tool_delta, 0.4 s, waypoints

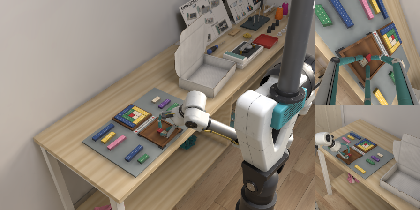R -33 1054 1126, -46 81 37, 25 -28 93, 29, tips 0 -22 199, 15 9 199, -19 12 199. Base. Camera 1094, -4 63 78, 100 6 0

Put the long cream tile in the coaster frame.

R523547500500500500538t500482500i519511500m484509500
